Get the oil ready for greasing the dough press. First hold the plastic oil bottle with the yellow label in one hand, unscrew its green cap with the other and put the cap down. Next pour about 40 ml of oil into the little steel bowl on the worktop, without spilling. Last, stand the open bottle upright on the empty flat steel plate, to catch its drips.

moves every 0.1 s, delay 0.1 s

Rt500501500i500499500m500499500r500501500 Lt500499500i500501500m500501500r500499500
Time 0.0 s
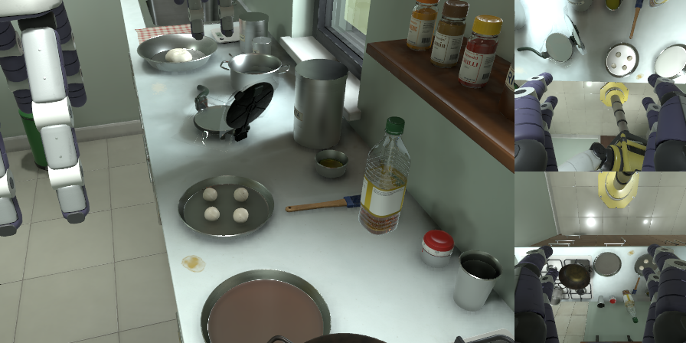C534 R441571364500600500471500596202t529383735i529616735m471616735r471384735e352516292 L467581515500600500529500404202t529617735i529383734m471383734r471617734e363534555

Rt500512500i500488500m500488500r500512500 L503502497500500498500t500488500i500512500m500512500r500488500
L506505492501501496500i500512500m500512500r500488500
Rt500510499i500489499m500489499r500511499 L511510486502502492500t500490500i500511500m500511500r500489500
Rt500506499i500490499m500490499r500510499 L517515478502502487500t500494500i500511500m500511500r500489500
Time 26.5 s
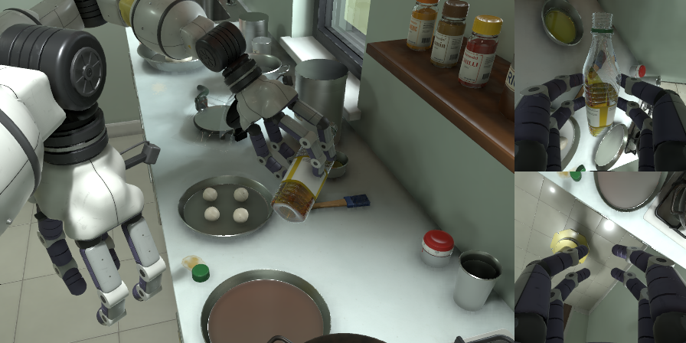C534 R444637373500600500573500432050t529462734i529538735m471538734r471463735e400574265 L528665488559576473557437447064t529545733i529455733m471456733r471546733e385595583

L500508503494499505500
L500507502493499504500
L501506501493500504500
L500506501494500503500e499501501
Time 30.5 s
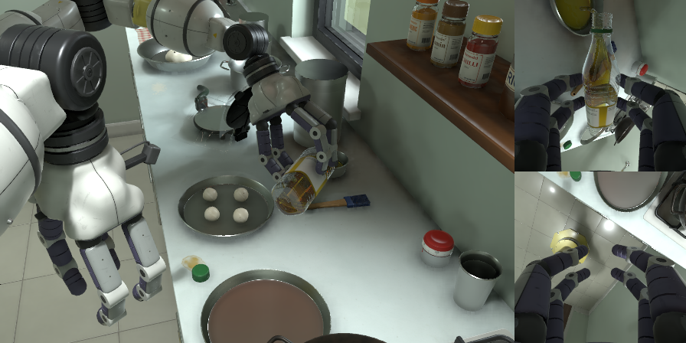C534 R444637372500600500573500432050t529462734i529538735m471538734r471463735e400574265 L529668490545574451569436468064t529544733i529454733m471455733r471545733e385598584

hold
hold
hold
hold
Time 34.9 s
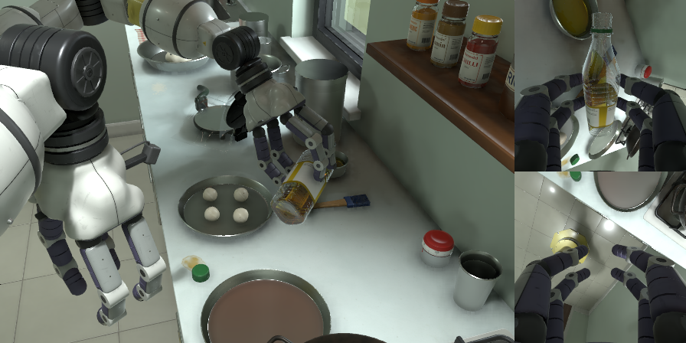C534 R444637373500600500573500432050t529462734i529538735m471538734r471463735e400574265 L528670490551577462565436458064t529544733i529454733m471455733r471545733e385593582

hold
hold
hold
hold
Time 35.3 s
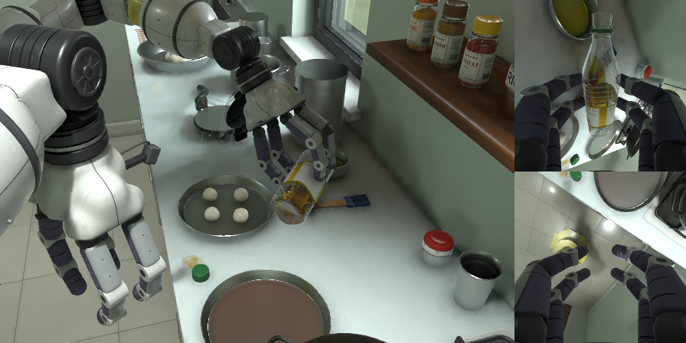C534 R444637373500600500573500432050t529462734i529538735m471538734r471463735e400574265 L528670490551577462565436458064t529544733i529454733m471455733r471545733e385593582

hold
hold
hold
hold
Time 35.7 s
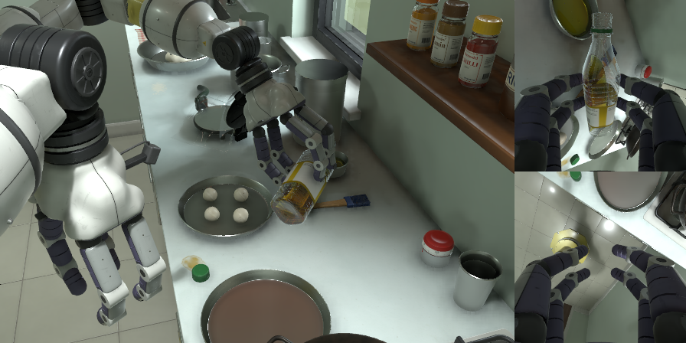C534 R444637373500600500573500432050t529462734i529538735m471538734r471463735e400574265 L528670490551577462565436458064t529544733i529454733m471455733r471545733e385593582

hold
hold
hold
hold
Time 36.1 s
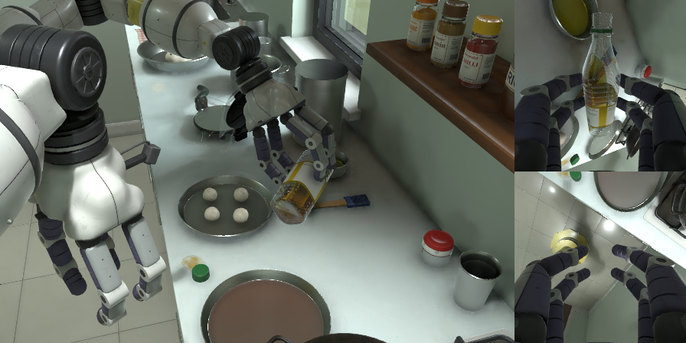C534 R444637373500600500573500432050t529462734i529538735m471538734r471463735e400574265 L528670490551577462565436458064t529544733i529454733m471455733r471545733e385593582

hold
hold
hold
hold
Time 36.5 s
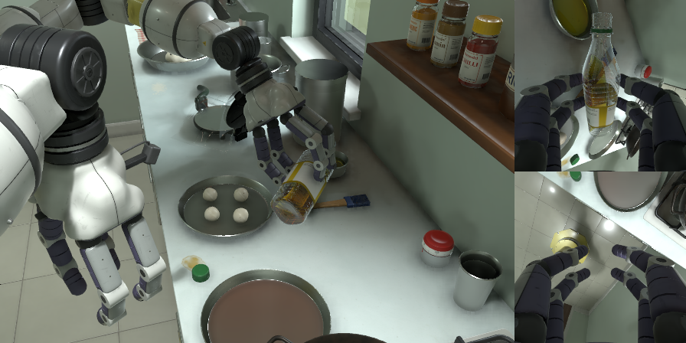C534 R444637373500600500573500432050t529462734i529538735m471538734r471463735e400574265 L528670490551577462565436458064t529544733i529454733m471455733r471545733e385593582

hold
hold
hold
hold
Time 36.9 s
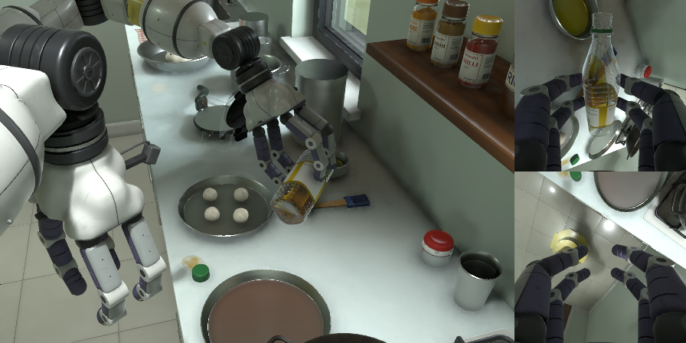C534 R444637373500600500573500432050t529462734i529538735m471538734r471463735e400574265 L528670490551577462565436458064t529544733i529454733m471455733r471545733e385593582

hold
hold
hold
hold
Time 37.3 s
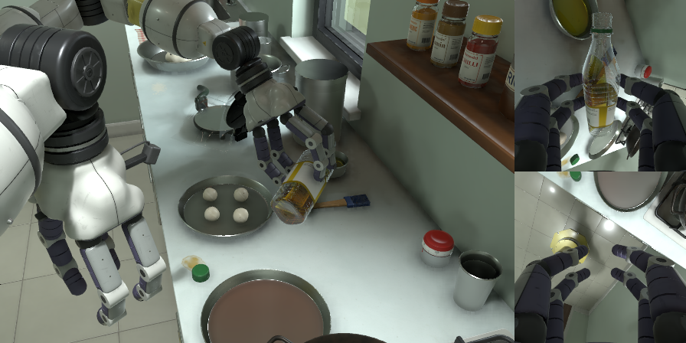C534 R444637373500600500573500432050t529462734i529538735m471538734r471463735e400574265 L528670490551577462565436458064t529544733i529454733m471455733r471545733e385593582

hold
hold
hold
L500495499502501498500
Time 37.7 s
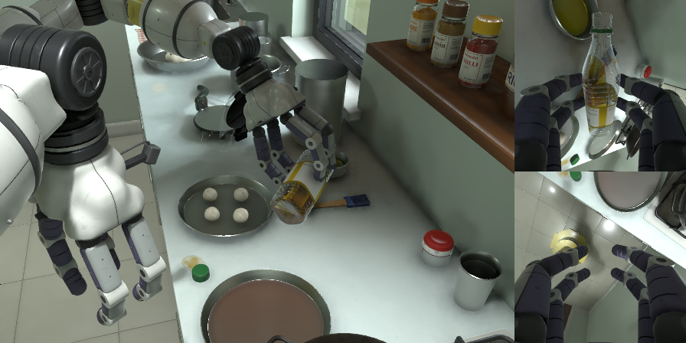C534 R444637373500600500573500432050t529462734i529538735m471538734r471463735e400574265 L528670490551577462565436458064t529544733i529454733m471455733r471545733e385593582

L500491499506501496500
L498484497510501491500
L496480496513502487500
L496477496513503483500e488497506
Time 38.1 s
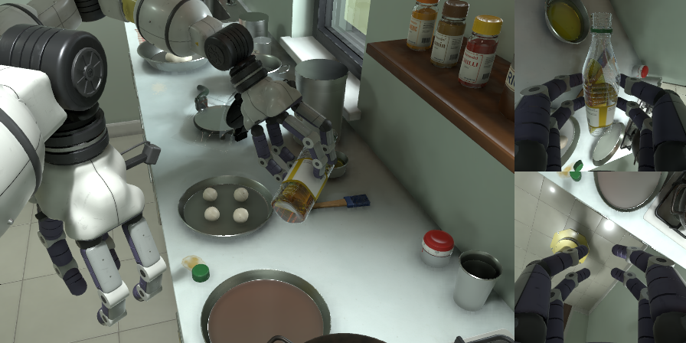C534 R444637372500600500573500432050t529462734i529538735m471538734r471463735e400574265 L528666489558575470557436449064t529544733i529454733m471455733r471545733e384591582

L495478495511505481500
L495481495509508479500
L494482494507510479500
L493485488507513480500
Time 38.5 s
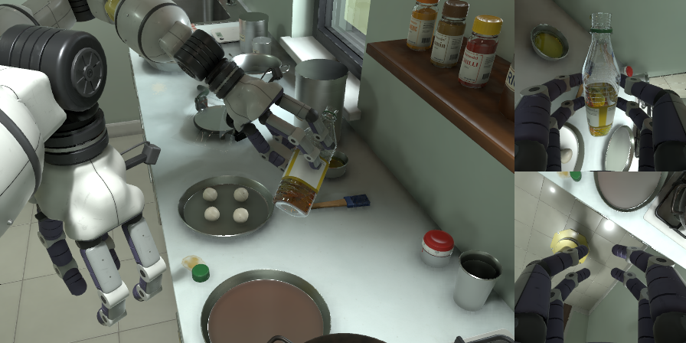C534 R444637372500600500573500432050t529462734i529538735m471538734r471463735e400575265 L527656488576560477533433434064t529544733i529454733m471455733r471545733e378592586

L492488481506515482500
L491492474505518484500
L490493471505519485500
L489494468505520485500
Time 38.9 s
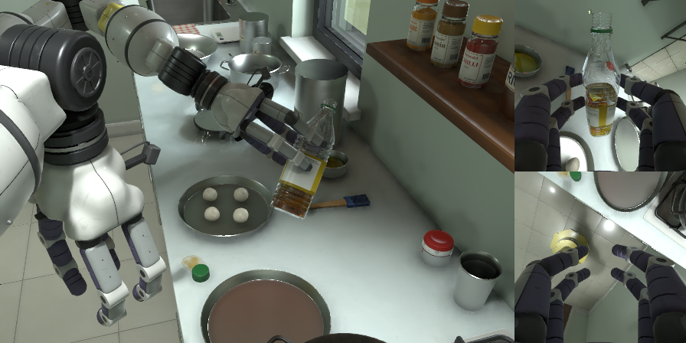C534 R444637372500600500573500432050t529462734i529538735m471538734r471463735e400574265 L524651478583542464499436423064t529544733i529454733m471455733r471545733e372601591

L489496466505520486500
L490496465505521486500
L491496465505521487500
L490497463505521487500
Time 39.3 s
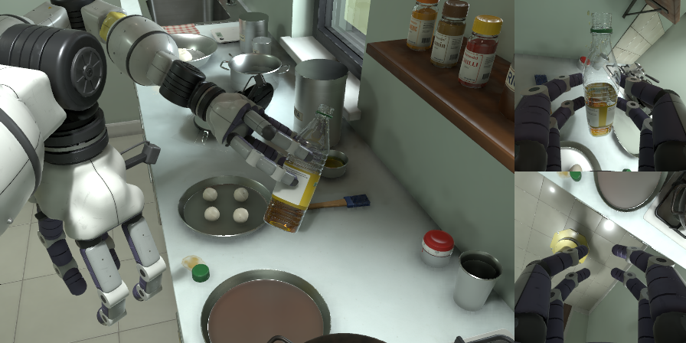C534 R444637373500600500573500432050t529462734i529538735m471538734r471463735e400574265 L520648463577530444464449422064t529544733i529454733m471455733r471545733e371605592

L491496463505521487500
L491496463505521487500
L491495463505521487500e522476483
L491495463505520488500e527467476
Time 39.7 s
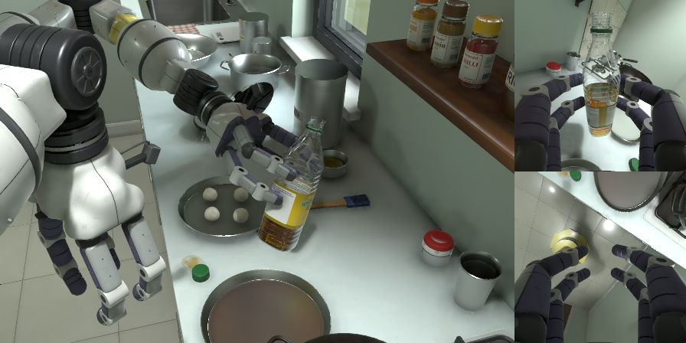C534 R444637373500600499573500432050t529462734i529538735m471538734r471463735e400574265 L515647446562522425433466435064t529544733i529454733m471455733r471545733e378602589

L493493463505519487500e529464472
L492496460506519487500
L492499458506518488500e534466463
L491502457506516490500e533473464
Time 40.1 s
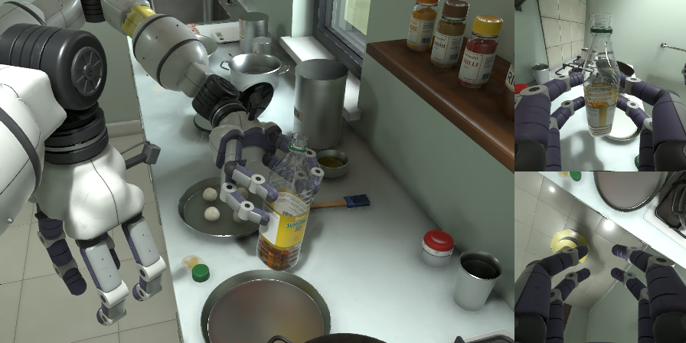C534 R444637372500600499573500432050t529462734i529538735m471538734r471463735e400574265 L510645429542518411412486455064t529544733i529454733m471455733r471545733e390590578

L490505456505514492500e531478464
L490510459503509495500e526487470
L490514462502504497500
L490517465501501498500
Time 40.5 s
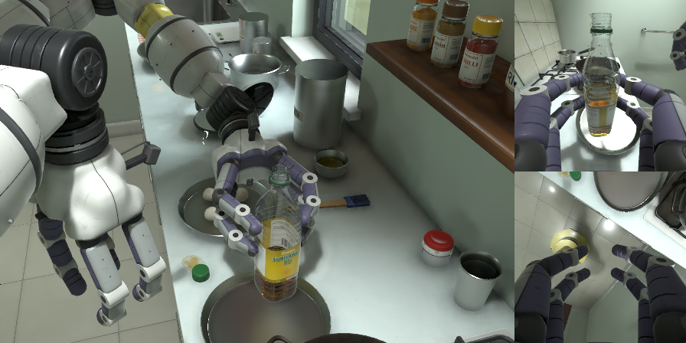C534 R444637372500600499573500432050t529462734i529538735m471538734r471463735e400575266 L505648411528520406404499472064t529544733i529454733m471455733r471545733e403580563

L490517469
L492513476
L495508485
L497503494e504500496
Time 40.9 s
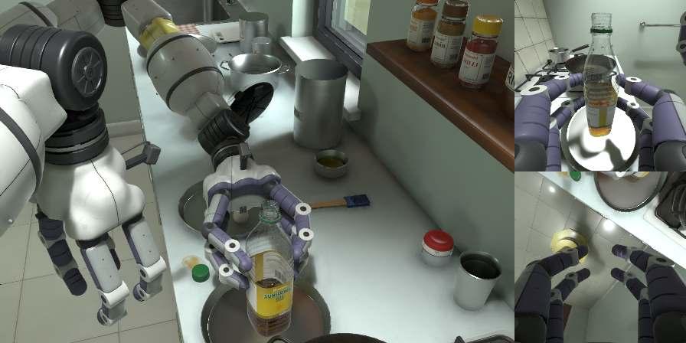C534 R444637372500600499573500432050t529462734i529538735m471538734r471463735e400574265 L502655398527520406404500472064t529544733i529454733m471455733r471545733e410586559

Le501496497
hold
hold
hold
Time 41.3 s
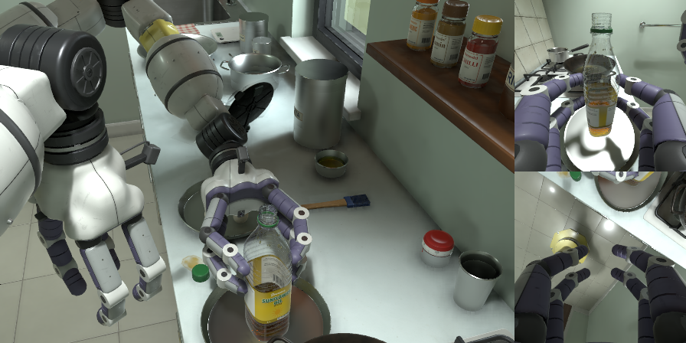C534 R444637372500600500573500432050t529462734i529538735m471538734r471463735e400574265 L501655397528520406404500472064t529544733i529454733m471455733r471545733e411586558

L500501500
L500503500
L500505500
L500505500
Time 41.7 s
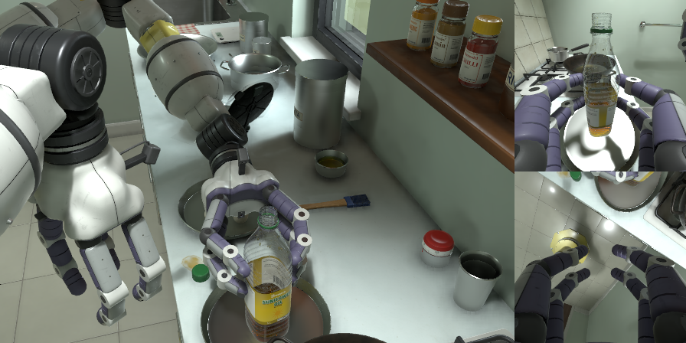C534 R444637372500600500573500432050t529462734i529538735m471538734r471463735e400574265 L501656397528520406404500472064t529544733i529454733m471455733r471545733e411586558

L500505500
L500499500
hold
hold
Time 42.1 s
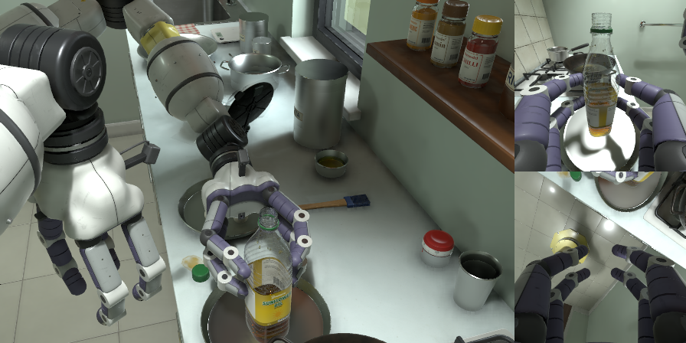C534 R444637373500600500573500432050t529462734i529538735m471538734r471463735e400574265 L502657397528520406404500472064t529544733i529454733m471455733r471545733e412587558

hold
hold
hold
L500500500t500479495i500531492m500530492r500470492
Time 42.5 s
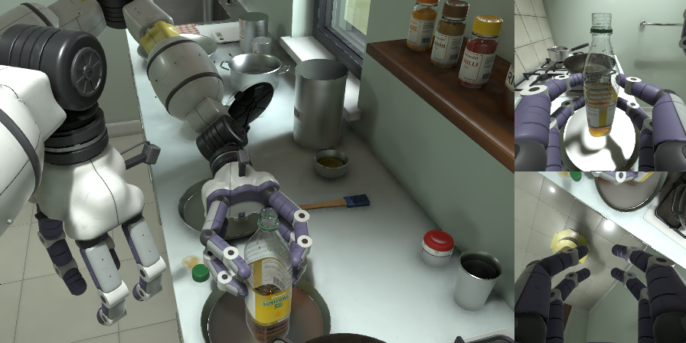C534 R444637373500600500573500432050t529462734i529538735m471538734r471463735e400574265 L502657397528520406404500472064t529544733i529454733m471455733r471545733e411587558

Lt500494499i500509499m500509499r500491499
Lt500501500i500499500m500499500r500501500
Lt500503500i500497500m500497500r500503500
Lt500505499i500496499m500495499r500504499
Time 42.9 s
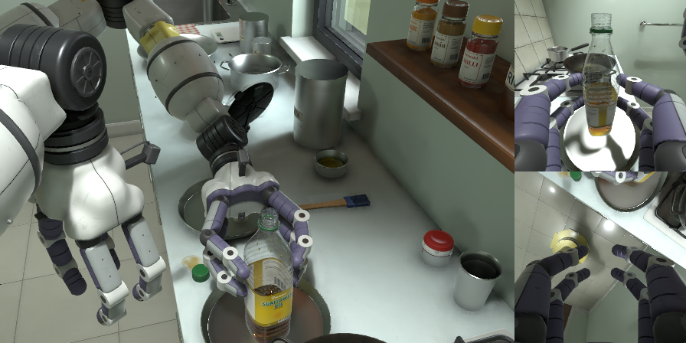C534 R444637373500600500573500432050t529462734i529538735m471538734r471463735e400574265 L502657397528520406404500472069t529546734i529451734m471452734r471547734e412587558

Lt500513500i500488500m500487500r500513500
Lt500514501i500487500m500487500r500514501
Lt500508501i500492501m500492501r500509501
Li500498500m500498500r500502500
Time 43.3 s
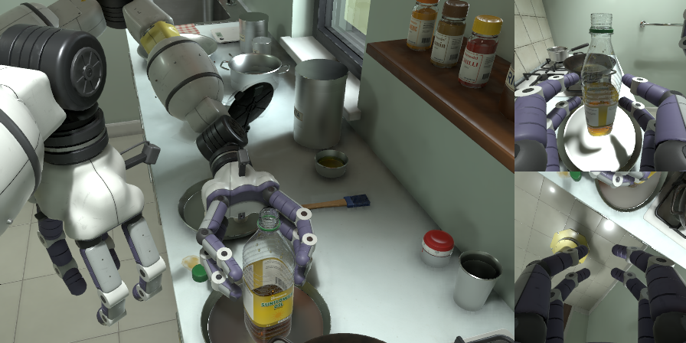C534 R444637373500600500573500432050t529462734i529538735m471538734r471463735e400574265 L502657397528520406404500472095t529560734i529440734m471440734r471560734e412587558

Lt500499500i500501500m500501500r500499500
hold
hold
L498500506t500507500i500493500m500492500r500507500
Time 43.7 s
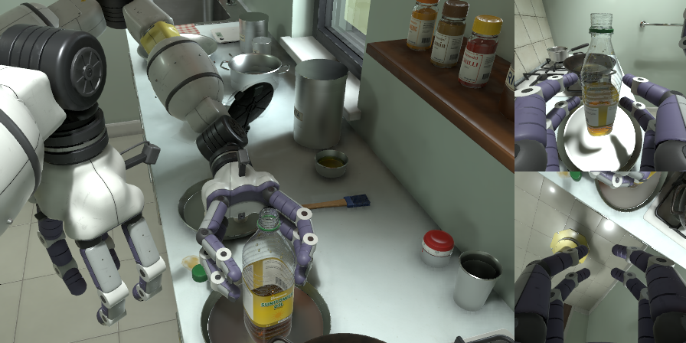C534 R444637373500600500573500432050t529462734i529538735m471538734r471463735e400574265 L502657397528520406404500472095t529560734i529439734m471440734r471560734e412587558

L496500514t500515500i500485500m500485500r500515500
L493499526
L491496534
L489492540
